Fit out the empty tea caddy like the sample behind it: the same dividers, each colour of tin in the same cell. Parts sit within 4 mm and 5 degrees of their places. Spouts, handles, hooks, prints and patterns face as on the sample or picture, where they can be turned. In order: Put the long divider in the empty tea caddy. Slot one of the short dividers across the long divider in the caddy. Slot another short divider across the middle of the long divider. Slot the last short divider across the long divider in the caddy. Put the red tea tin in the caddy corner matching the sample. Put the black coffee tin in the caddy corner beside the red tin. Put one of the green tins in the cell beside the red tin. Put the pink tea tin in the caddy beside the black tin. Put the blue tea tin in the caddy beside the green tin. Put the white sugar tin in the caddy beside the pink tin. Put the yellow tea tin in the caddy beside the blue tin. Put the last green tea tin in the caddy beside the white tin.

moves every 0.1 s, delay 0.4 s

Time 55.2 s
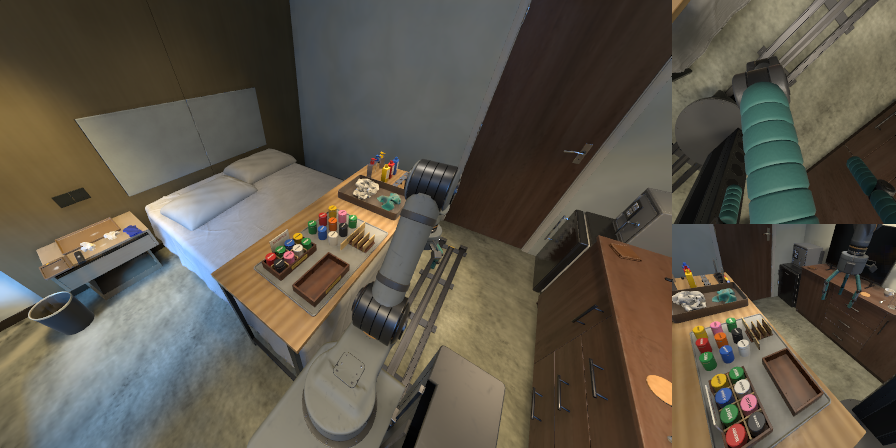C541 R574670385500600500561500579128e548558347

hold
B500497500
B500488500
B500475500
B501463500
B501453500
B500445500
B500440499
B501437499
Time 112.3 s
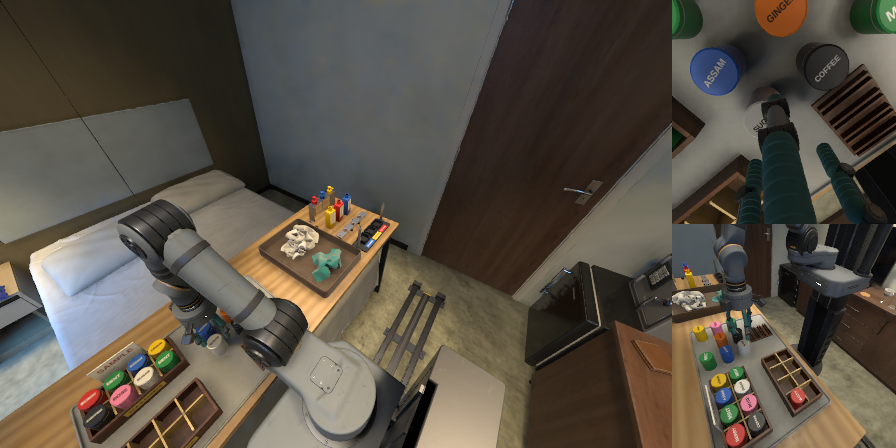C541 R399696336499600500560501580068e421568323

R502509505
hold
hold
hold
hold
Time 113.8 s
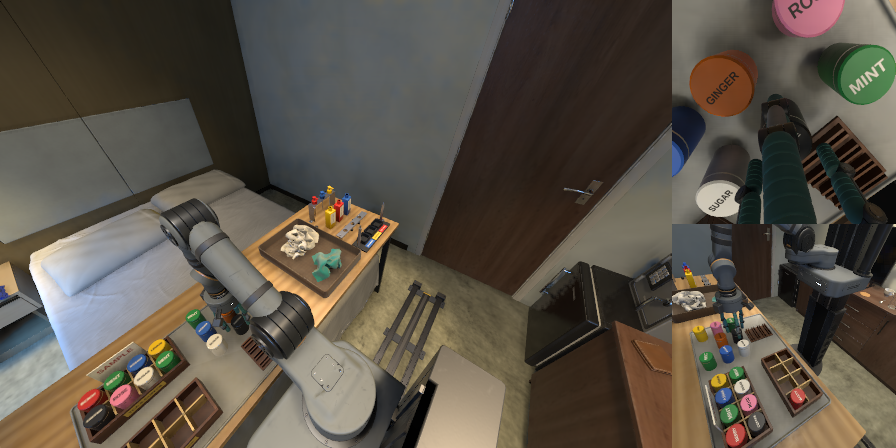C541 R407709352500600500562500578068e422578340

R500500500500500500490
R500500500500500500490
R500500500500500500490
hold
hold
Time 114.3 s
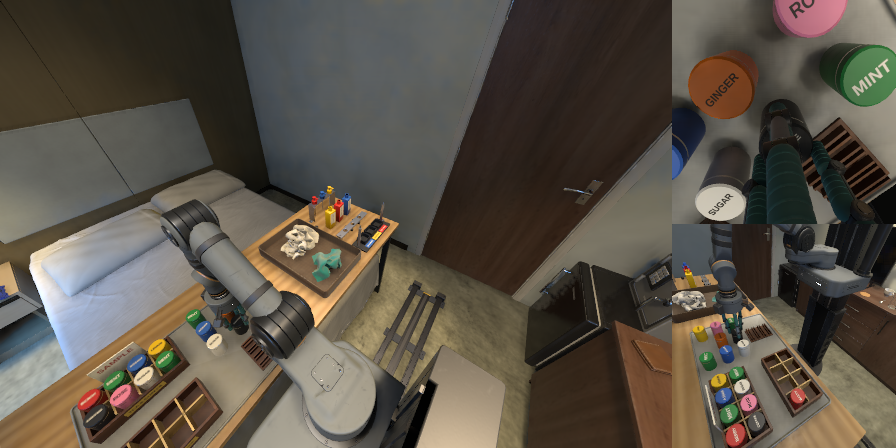C541 R407710352500600500562500578050e422579341

R501494500
R501487499
R500474497
R498464494500501500500
R495460485
R492462474500502499500
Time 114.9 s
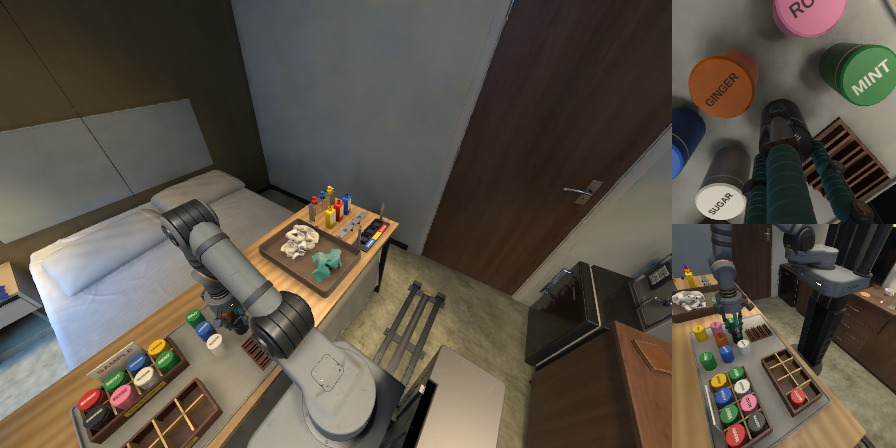C541 R407709352500600500562500578050e422579340

R488474462500502499500
R484487454
R482496451500501500500
R482499450499502500500
R483500450499502500500
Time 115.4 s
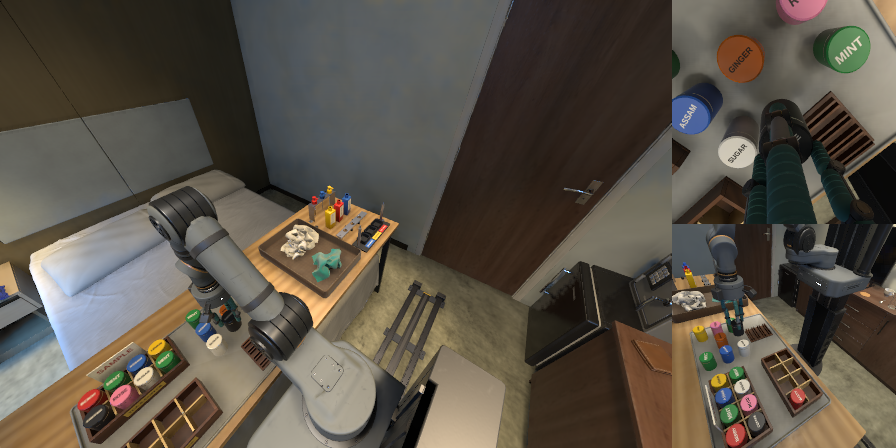C541 R404691346499600500564500577050e428565330

R483500449
R483500449500501500500
R483500449500502500500
R483500450
R482499450499501501500
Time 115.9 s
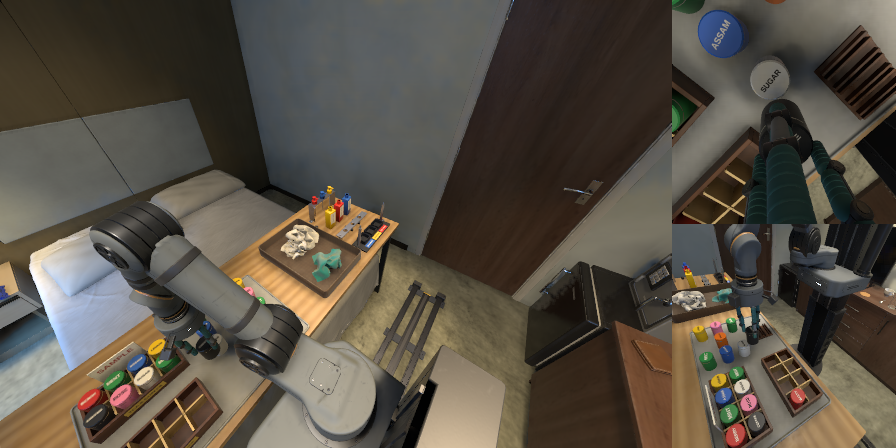C541 R395688320500600500566500575050e422561311

R482499450499502501500
R483500450
R483500450500501500500
R483499450500501500500
R483499450500501500500
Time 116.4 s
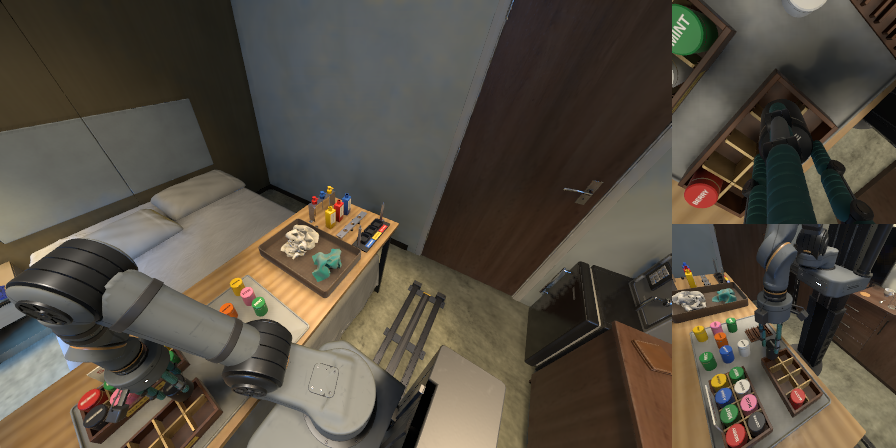C541 R386688292500600500568500573050e416562290

R483500452499502501500
R485500457
R488500465
R492501477
R496502488500501500500
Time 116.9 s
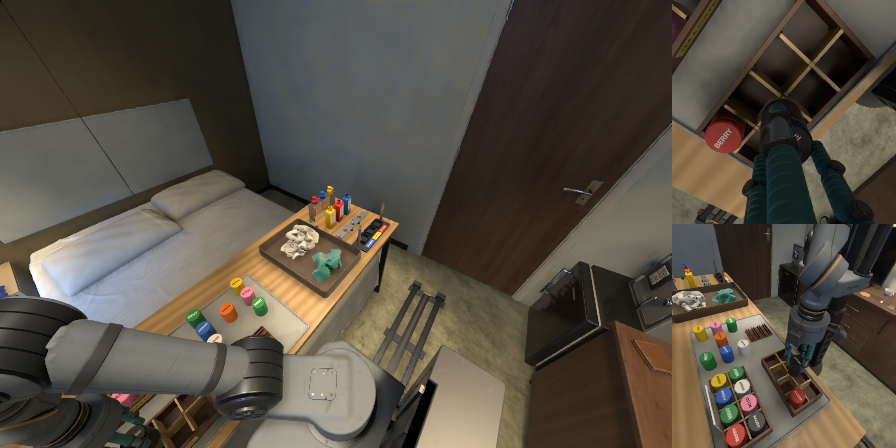C541 R377688265500600501570499571050e412566271

R498501496
hold
hold
R500505501
R499511501
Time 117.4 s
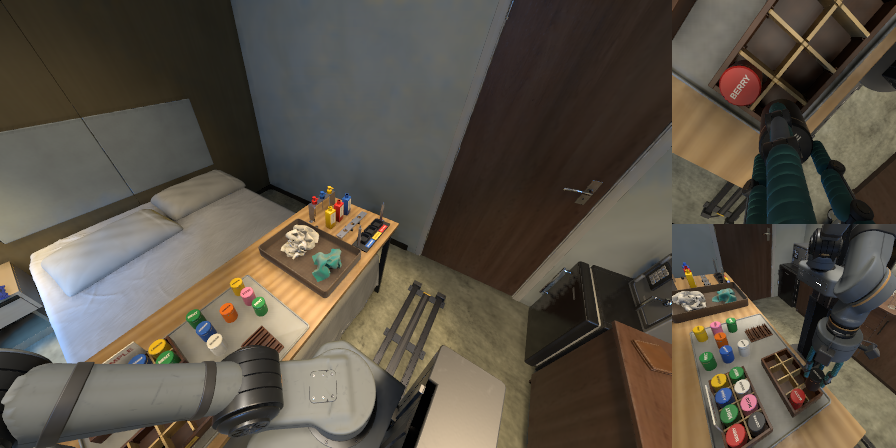C541 R371688249500600500572500570050e409570260

R499519500
R499525500
R500528500
R500527500
R500523500
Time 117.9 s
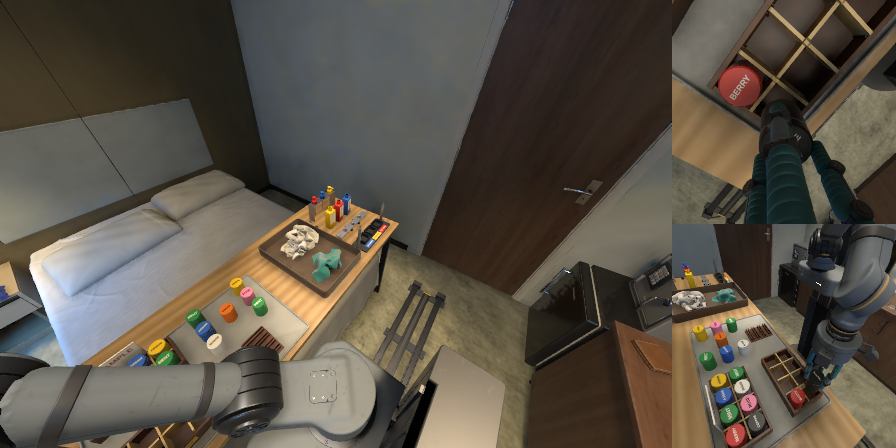C541 R371691249500600500572500570050e408572260

R500518500
R500512500
R500508500
R500504500
hold
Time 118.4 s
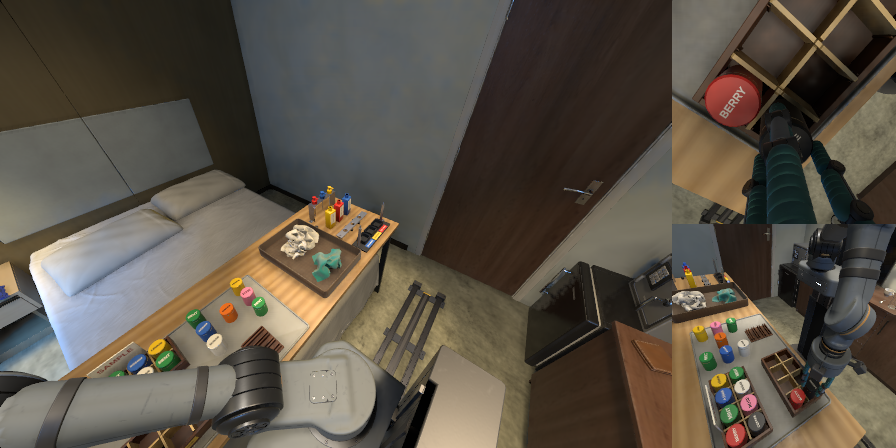C541 R371705249500600500572499570050e402581258

hold
R500501500500500500511
hold
hold
hold
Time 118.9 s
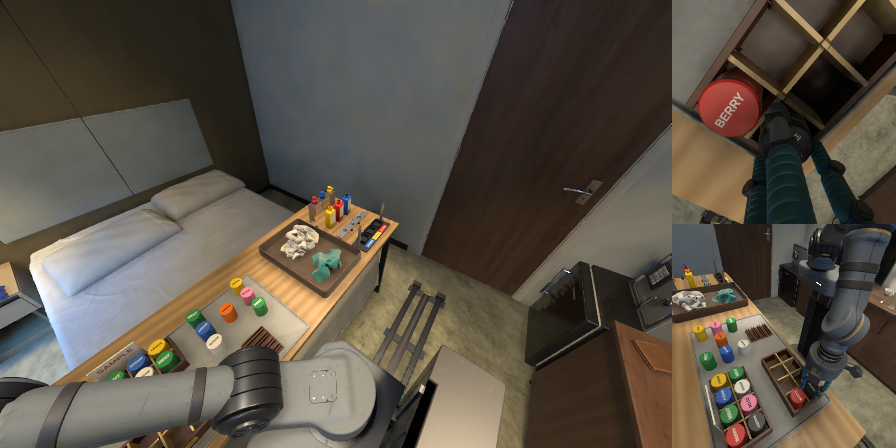C541 R370709249500600500572500570050e401584258

hold
hold
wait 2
R500496500
R500489500
R500481502500499500500
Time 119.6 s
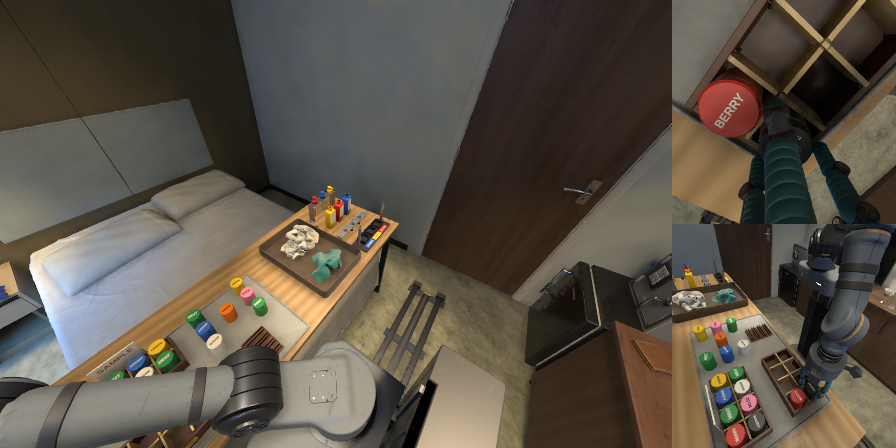C541 R371709249500600500572500570061e401584258

R500475506500498500500
R499478519500496500500
R497486536500494500500
R495494549500492500507
R495498555500490499500
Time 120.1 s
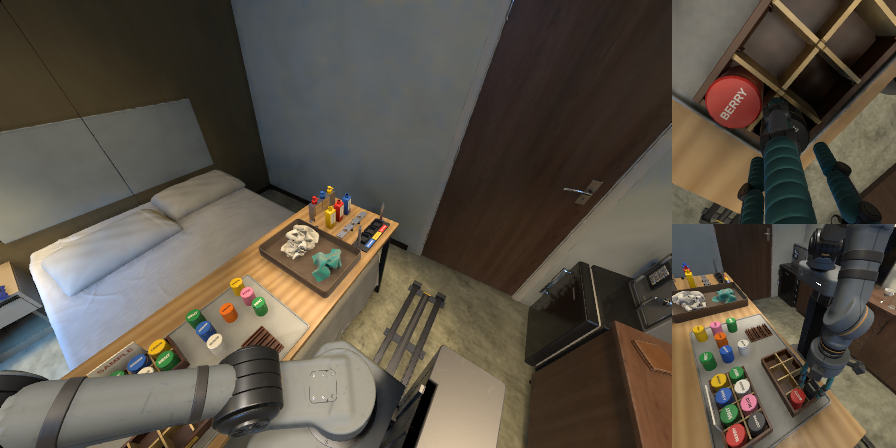C541 R370703250500600500571500570061e402581259

R495500556500490499500
R495500556500490500500
R495500555500490500500
R495500556500490500500
R495500556501490500500
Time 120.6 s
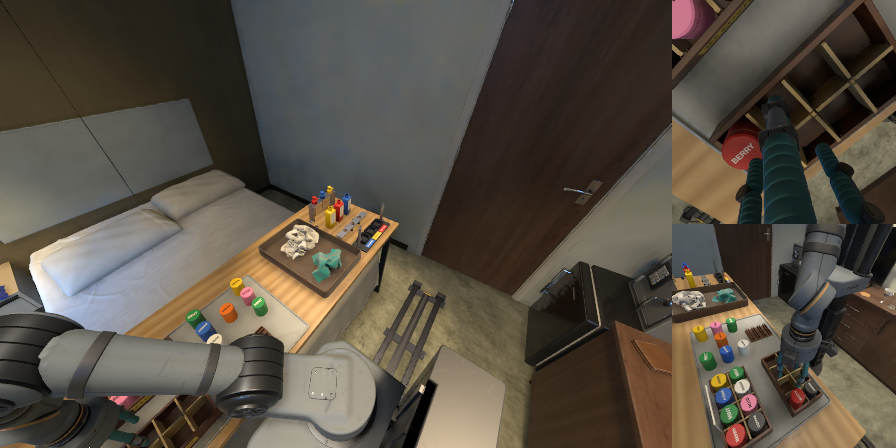C541 R369697272500600500560500580068e404575273

R495500556501490500500
R495500555500490500500
R495500555500490500500
R494500556500490501500
R494500555500490501500
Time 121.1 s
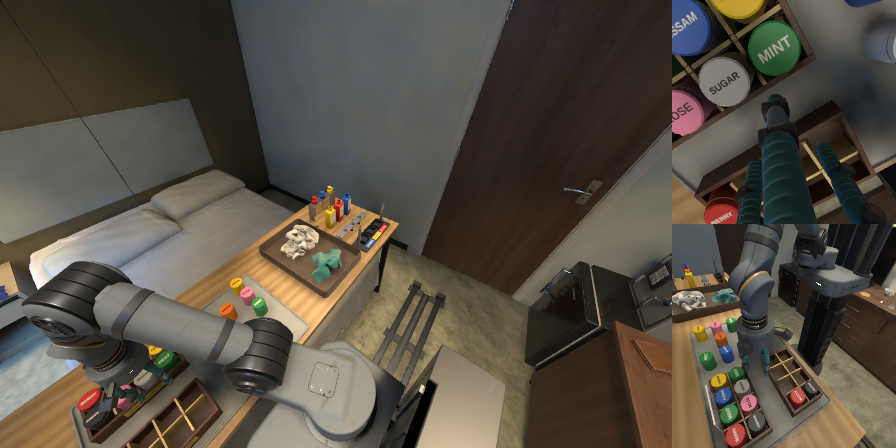C541 R366698302500600500544500590068e404577295

R495500556501490500500
R495501555501490500500
R495503551500491501500
R495505545500492501500
R496507533501494500500
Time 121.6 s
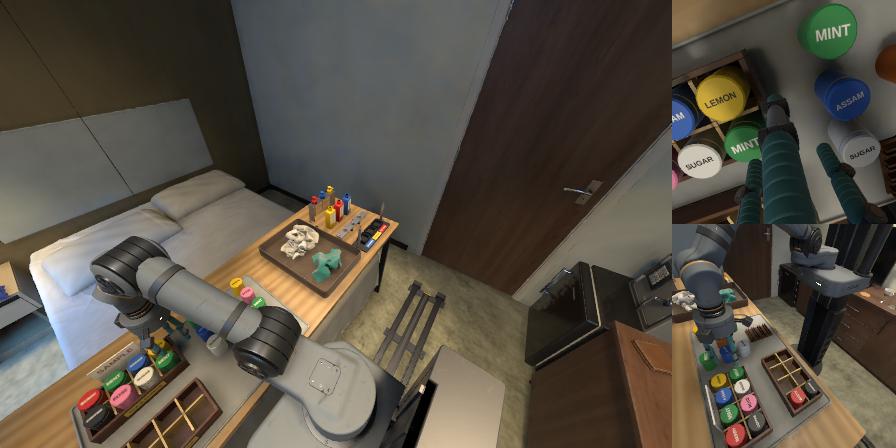C541 R363698332500600499526501596068e405583316

R497509519501496500500
R498508508
hold
hold
hold
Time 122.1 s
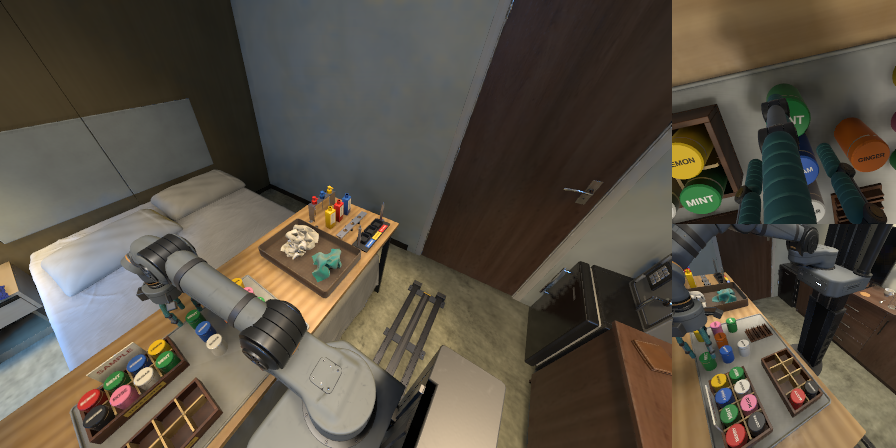C541 R361700355500600499512501599068e407596331

hold
R500500500
hold
R500504501
R500510502
R500516501
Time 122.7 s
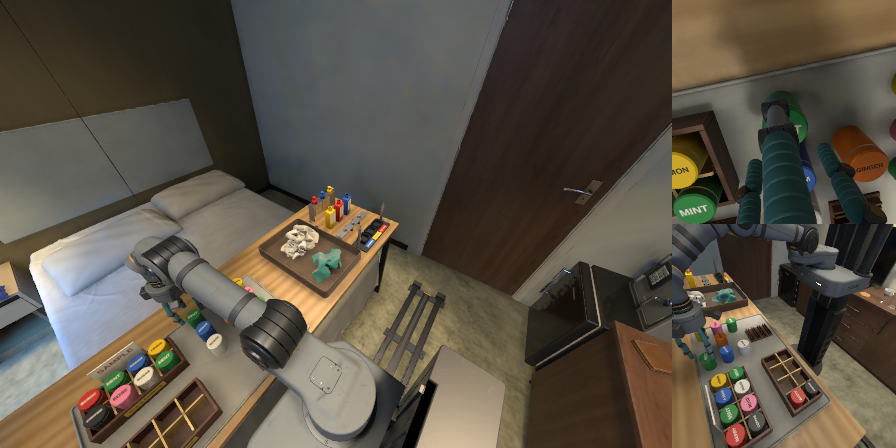C541 R361702357500600500511500599068e407599332

R500519501
R500515500
R500509500500500501460
R499504500500500501460
R500502500500500500460
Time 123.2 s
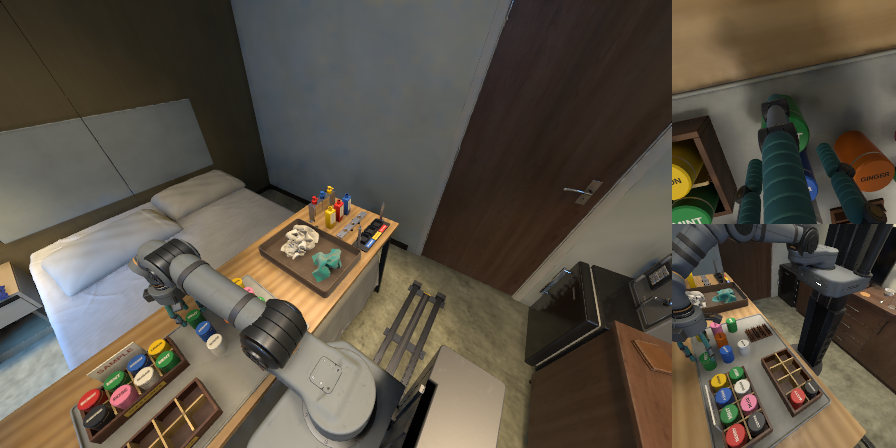C541 R361707357500600500511500599068e406602333

R500501500500500500460
R500500500500500500460
R500500500500500500490
R500500500501500500490
R500500500501500500490
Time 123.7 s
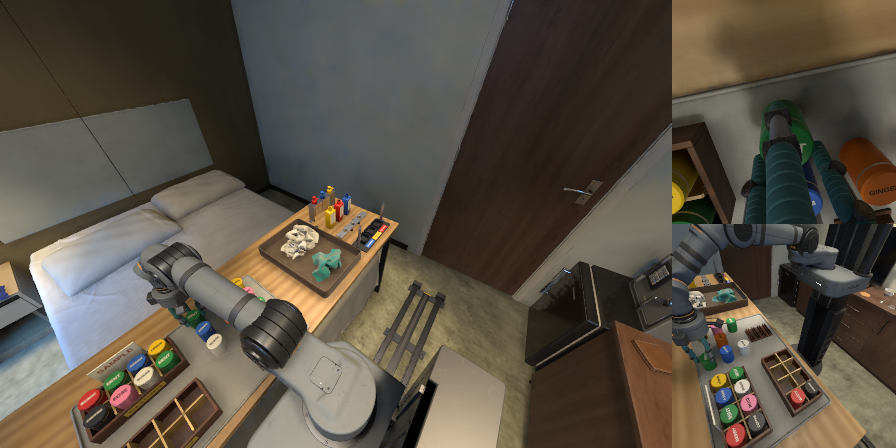C541 R361710357500600500511500599051e406605333

hold
hold
hold
R500494500
R500487500
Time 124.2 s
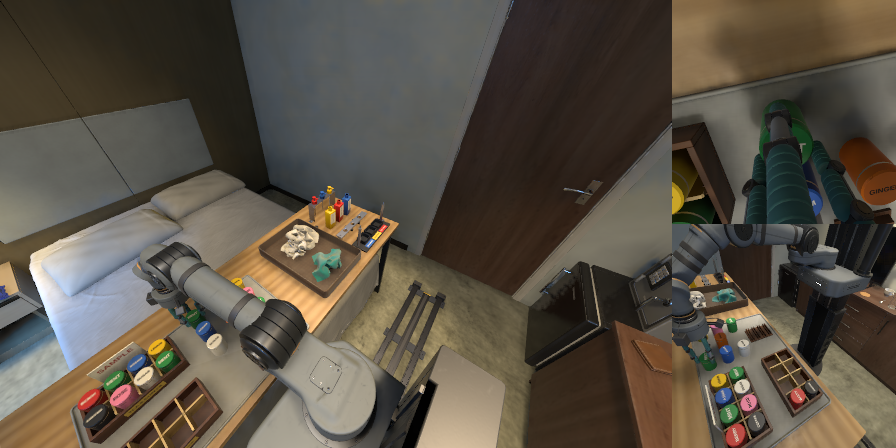C541 R361710357500600500511500599050e406604333

R500474498500499500500
R502463493499498500500
R503458483499498499500
R503460473500497499500
R503473460500497499500
R504487450500497499500
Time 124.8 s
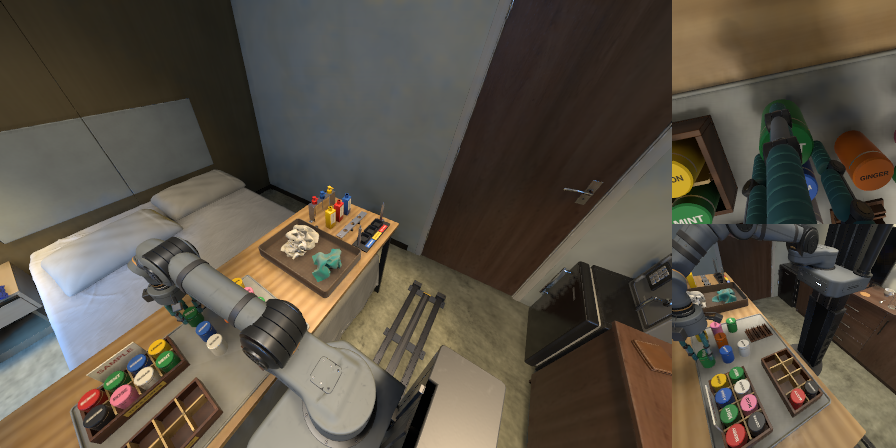C541 R361702357499600501510500599050e407600332

R505496447
R505499446499497499500
R505500446499497500500
R505500447500497500500
R504500447500497499500
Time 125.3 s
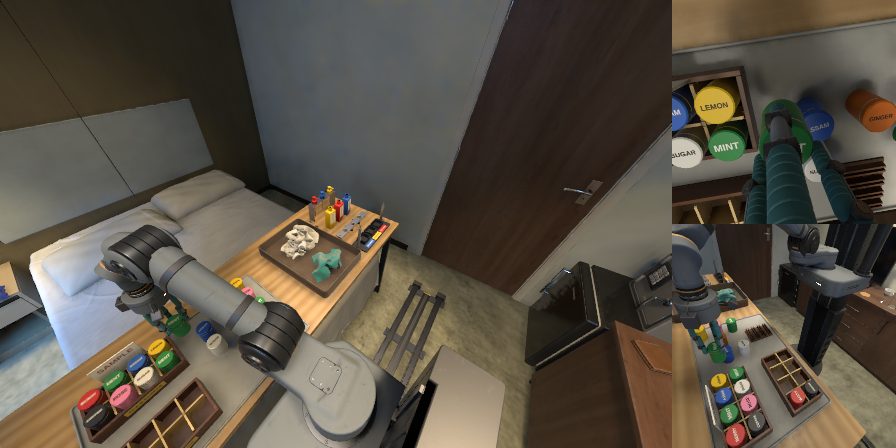C541 R363688337499600501505499600050e409581322

R504500446499497499500
R504500446499498500500
R505500447500498500500
R505499447500497500500
R504499448499497500500
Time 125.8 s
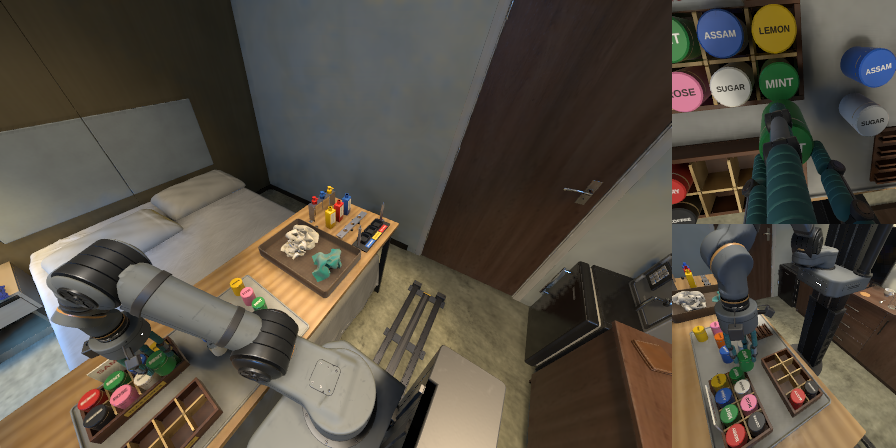C541 R365688309500600501500499600050e408573304

R504500454499497499500
R504501462
R502501475
R501502487
R500502496
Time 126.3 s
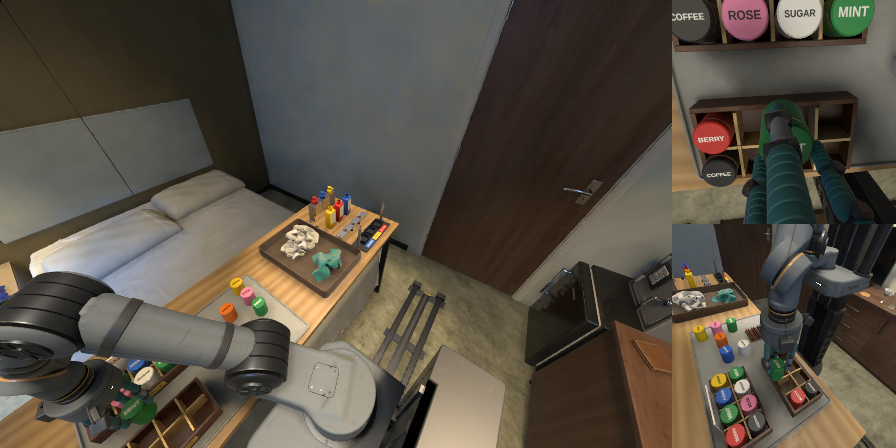C541 R367688280499600500495500600050e408570285

hold
hold
hold
R500504500
R499510500
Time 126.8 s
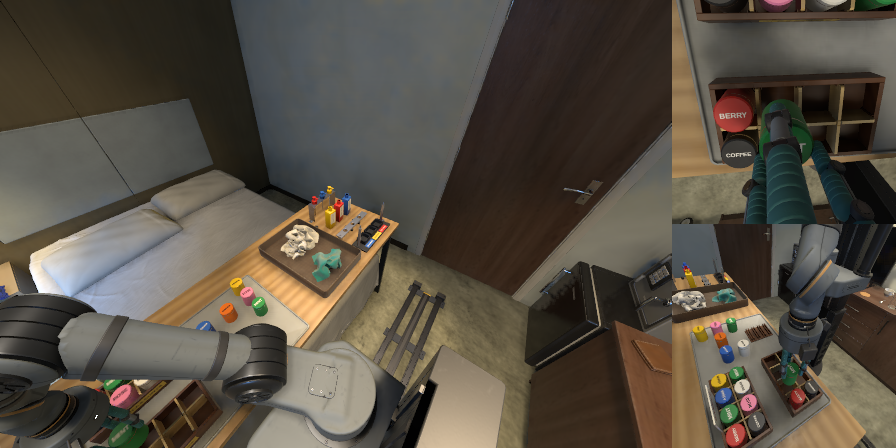C541 R368689270500600500494500600050e408571277

R499519500
R499525500501500501500
R499528500
R500527499
R500522500
R500517500
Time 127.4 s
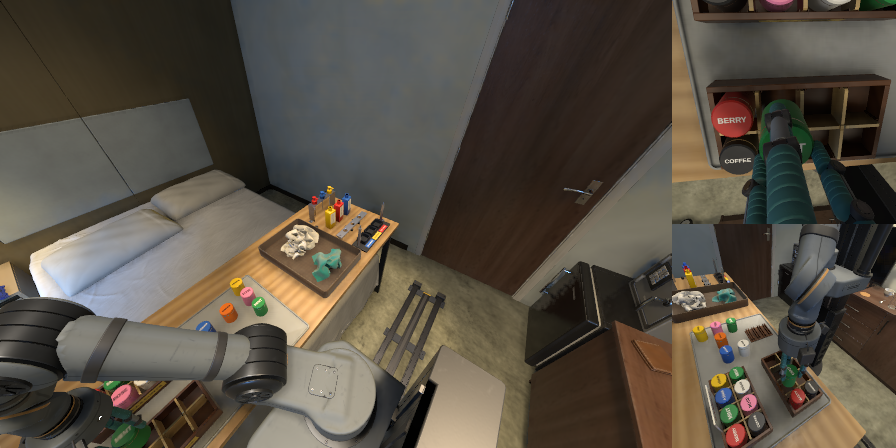C541 R368693271500600500494500600050e406574277

R500512500
R500508500
R500504500
hold
hold
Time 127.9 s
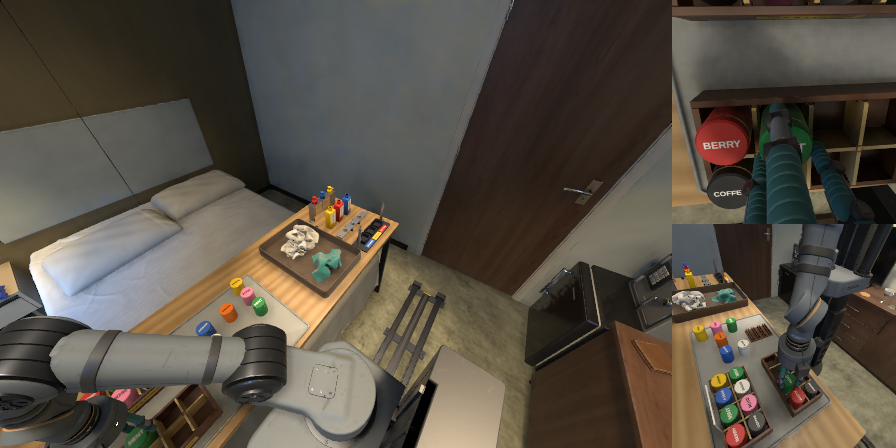C541 R368706271500600501494499600050e401582275

R500500500500499500511
hold
hold
hold
R500499500
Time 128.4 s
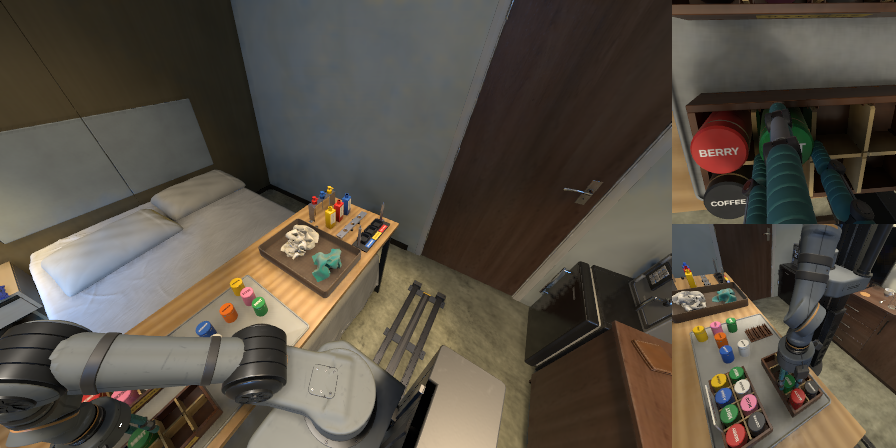C541 R368709270499600500494499600050e400584275

R500493500
R501485501
R502476503
R503472509500499500500
R508477524500498499500
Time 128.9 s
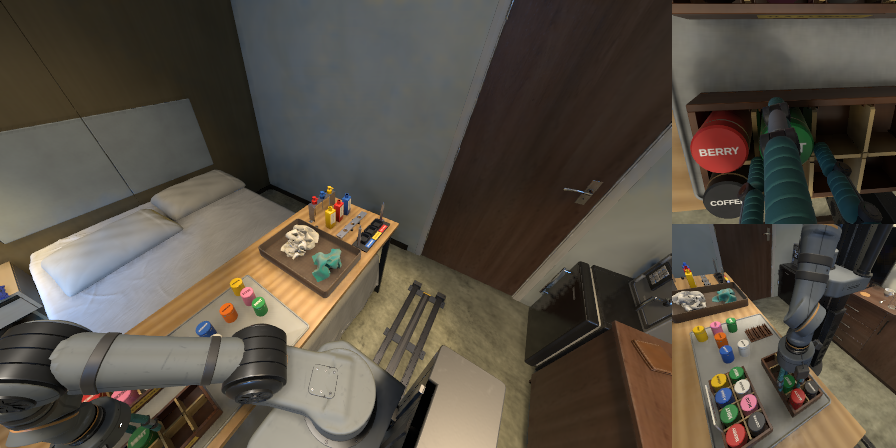C541 R368708270499600500494499600061e400584275

R513486539500496499507
R516495549500495500500
R517499552500495500500
R518500552500495499500
R517500552500495499500
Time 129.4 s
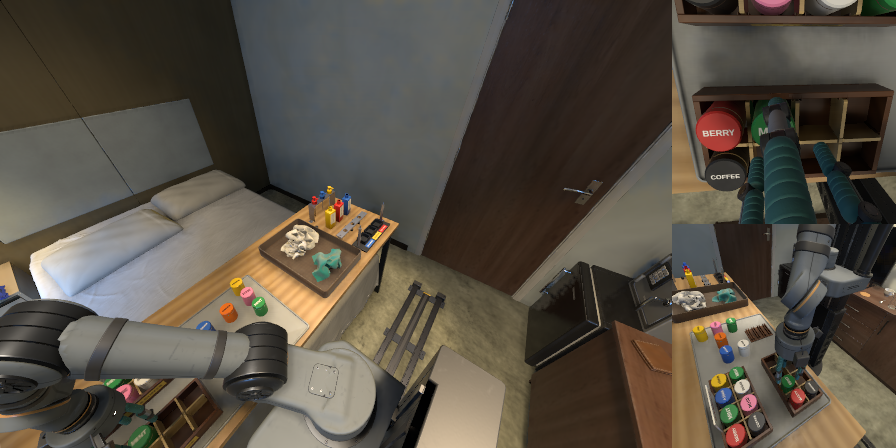C541 R369697276499600501492499600061e405575280

R517500553500495500500
R518500554500495500500
R518500553500495500500
R518500553501495499500
R517500553501495499500
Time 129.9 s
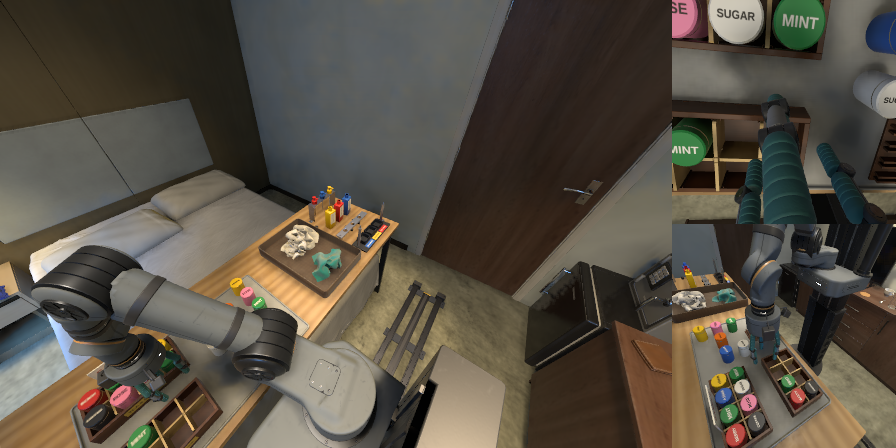C541 R379695303499600500482500598068e410571300

R517500553500495500500
R518500553500496500500
R518500553501495500500
R517500552501495500500
R517500552500495500500
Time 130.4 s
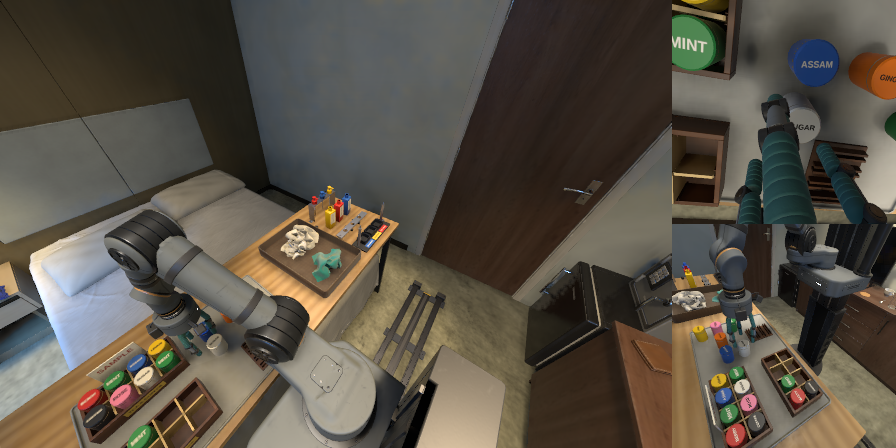C541 R388695332500600500473500596068e418571321

R518501553500495500500
R517502552501495500500
R515507545501496500500
R511511536501497500500
R507513522501498500500
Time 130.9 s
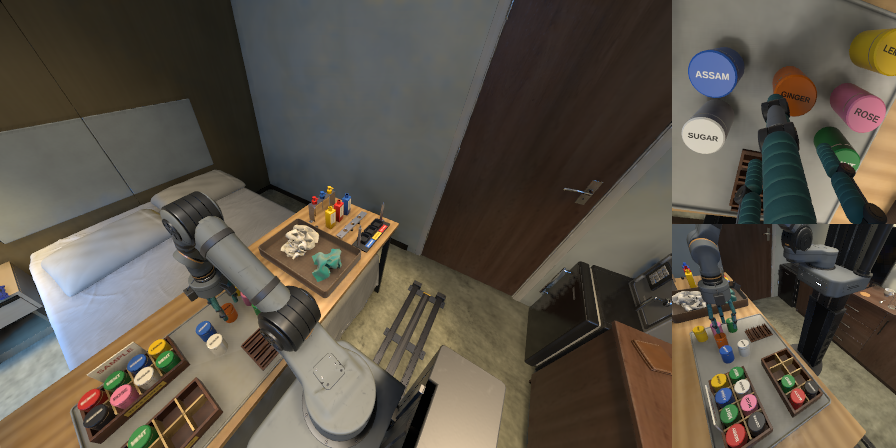C541 R398696360500600500464500593068e428574341

R502511510
R500506502
hold
R500500500500499500500
R500500500
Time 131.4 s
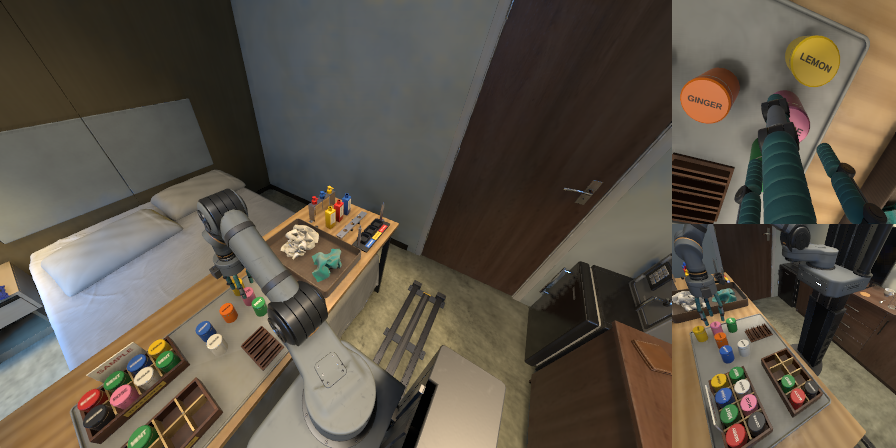C541 R405700382500600500457500590068e434581354

R500500500500500500500
R500501500
R501504500
R502509500
R501515501
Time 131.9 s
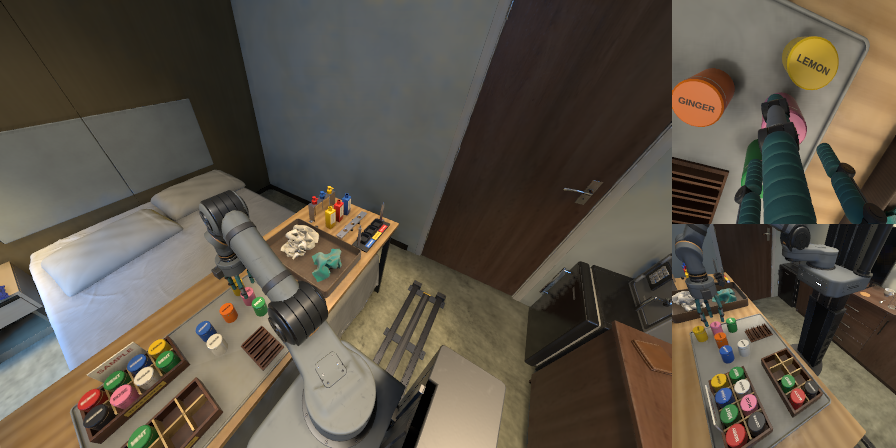C541 R405701382500600500456500590068e433582355

R500518501
R500515500
R499509500500500500460
R499504500500500500460
R500502500500500500460
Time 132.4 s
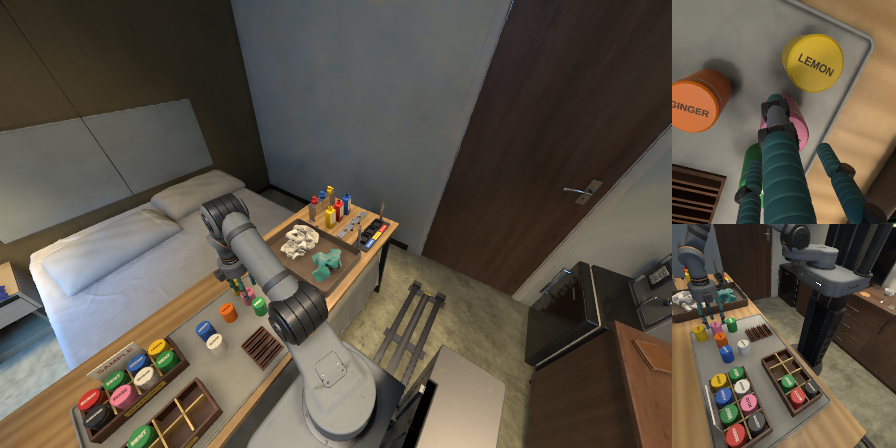C541 R406706383500600500457500590068e433585356

R501501500500500500460
R501500500500500500460
R500500500500500500490
R500500500500500500490
R500500500500500500490
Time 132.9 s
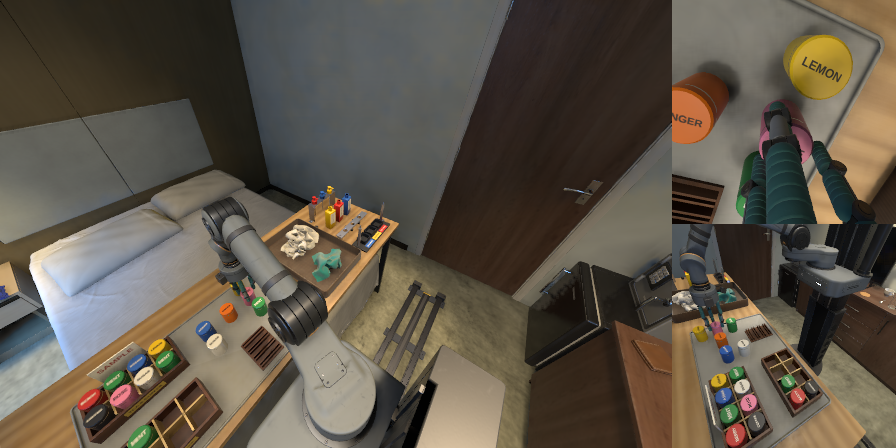C541 R406710383500600500457500590051e431589357

hold
hold
R500494500
R500486499
R500473497
R499462493500499500500
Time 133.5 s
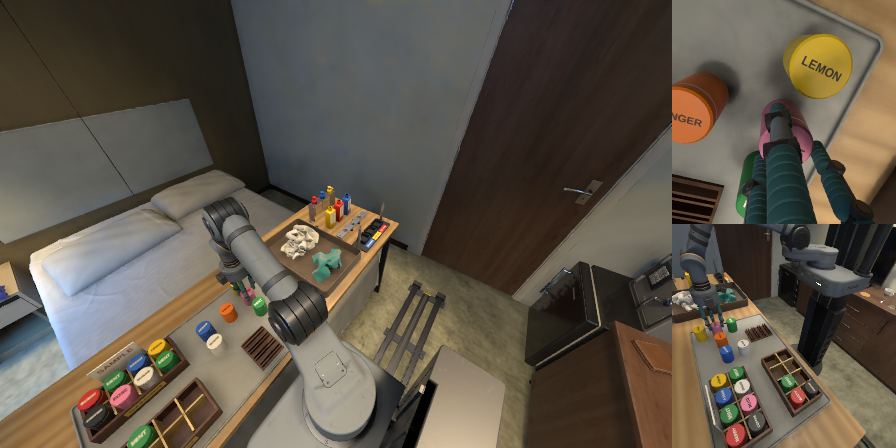C541 R406710383500600500457500590050e432588357

R497458483
R495462471500499499500
R492475459500499499500
R489488451
R489497448499498500500
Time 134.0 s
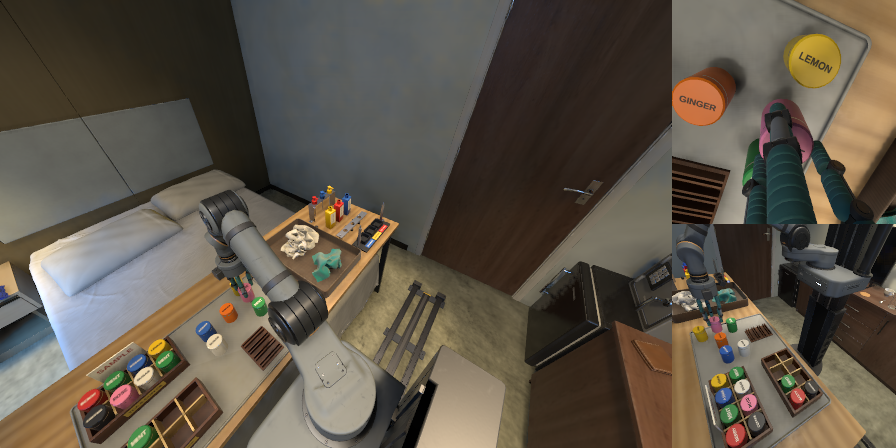C541 R406699381499600500456499590050e434580354

R489500447
R489500447499499500500
R489500447500499499500
R489500446500498499500
R489500446499498500500
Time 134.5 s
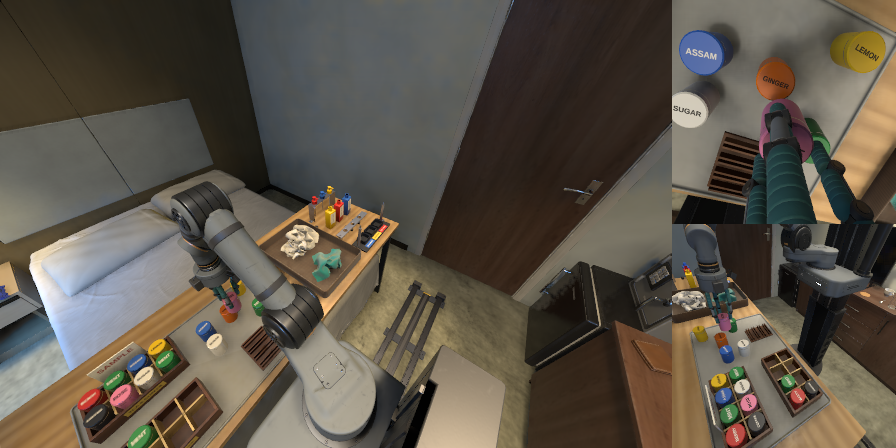C541 R401688360499600501454499589050e433567338

R489500447499498500500
R489500447
R489500447499499500500
R489500447499498500500
R489500447
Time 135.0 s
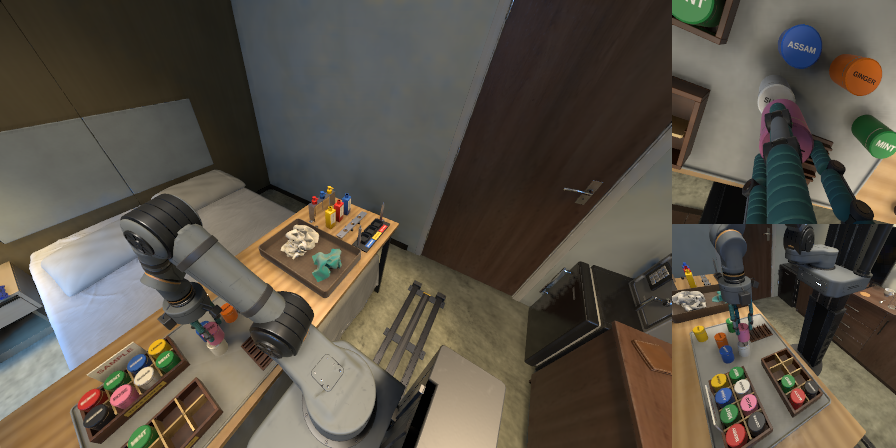C541 R395688331500600501452499588050e426563320

R489500447500499500500
R489500447500499500500
R489500447500498500500
R489500447
R490499449499499500500
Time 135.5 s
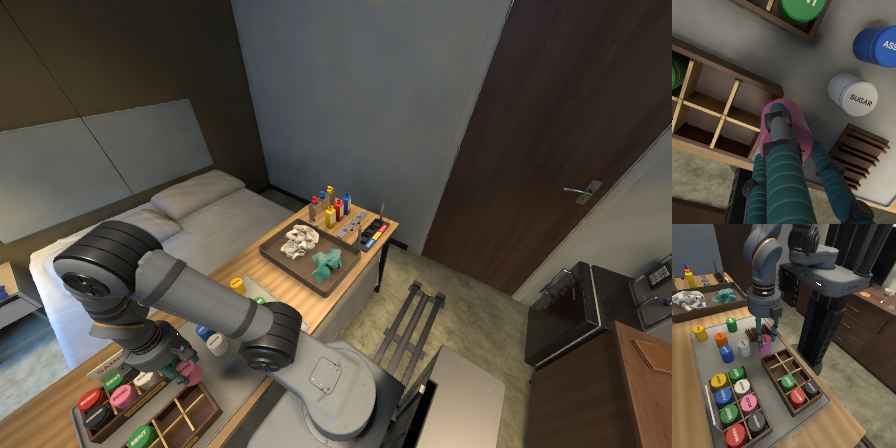C541 R389688302500600500449500586050e419563300

R491499454499498501500
R492500462
R494501475
R497502487
R499502495
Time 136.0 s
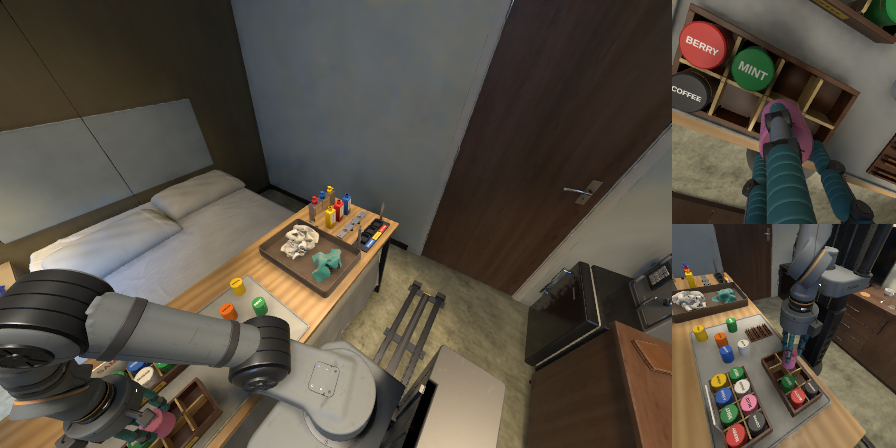C541 R383688273500600501448500585050e415564280

hold
hold
hold
R500504501
R500510501500499499500
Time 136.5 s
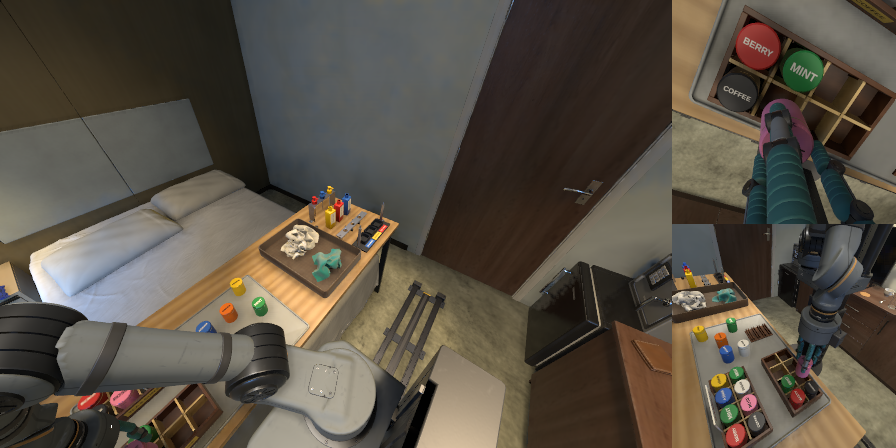C541 R380689261500600500446500584050e414566271

R499519500
R499525500500499500500
R500528500500499501500
R500527500
R500523500
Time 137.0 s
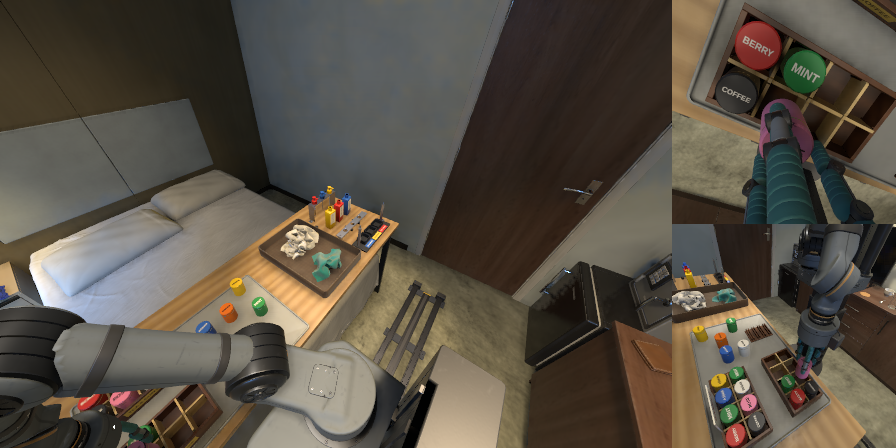C541 R380692261500600500446500584050e413568271

R500518500
R500512500
R500508500
R500504500
hold
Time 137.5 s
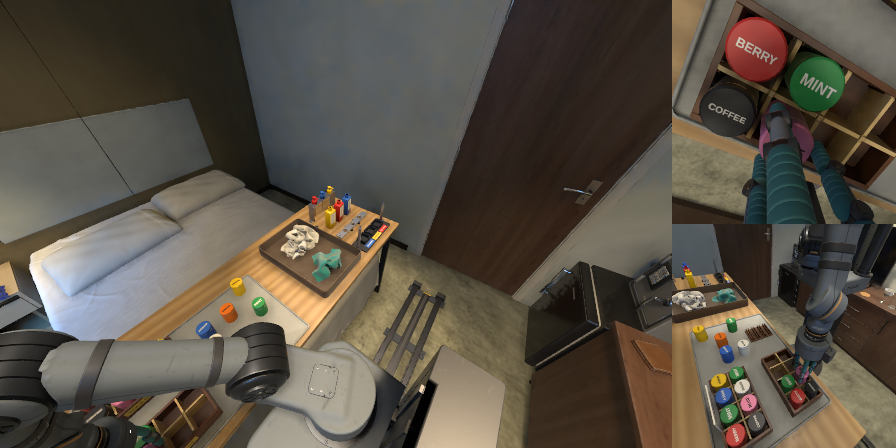C541 R380706261500600500445500583050e406577269

hold
R500502500500500500511
hold
hold
hold
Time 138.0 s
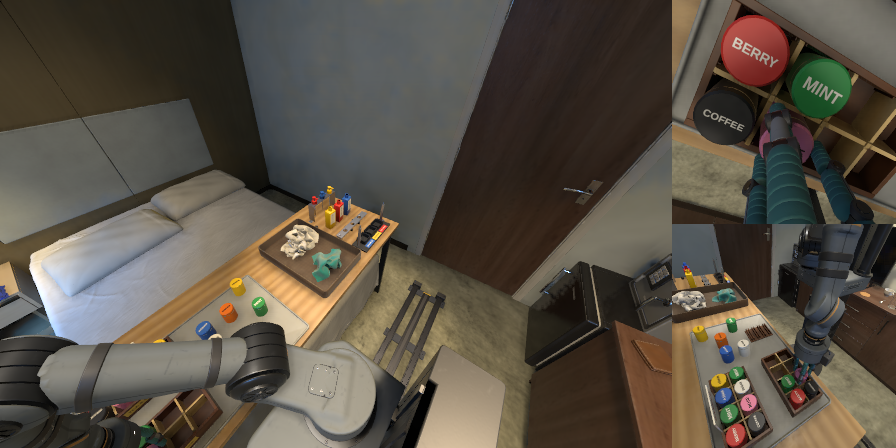C541 R380708261500600500445500584050e404580268

R500495500
R500488500
R500480502
R501472506
R500473518
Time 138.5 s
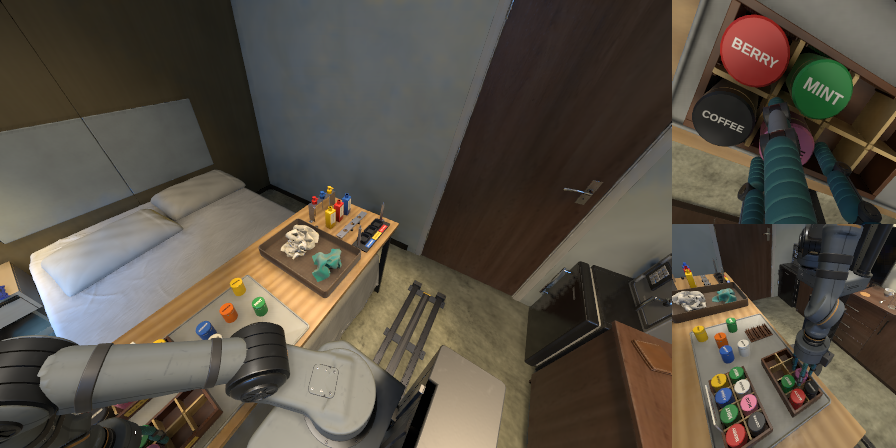C541 R380709261500600500445500584061e404581268

R499482535
R498492549500500499507
R497498556
R497500557
R498500557
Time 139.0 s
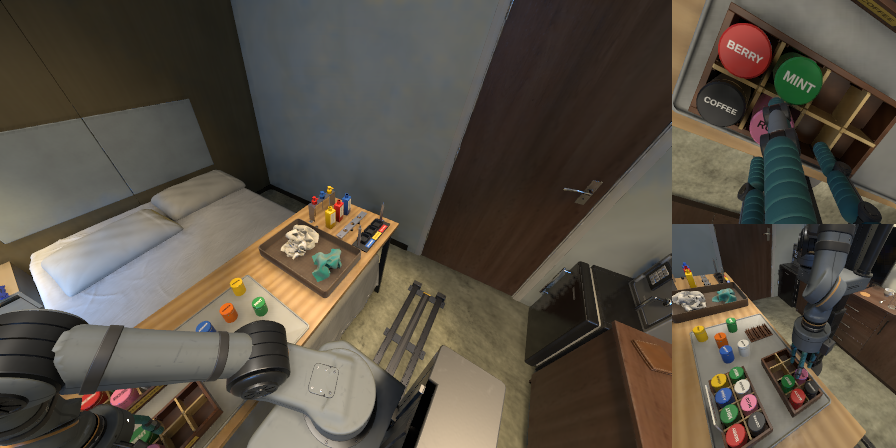C541 R380697267499600500445499583061e409572273

R498500556
R497500556
R497500557
R497499557
R497500557
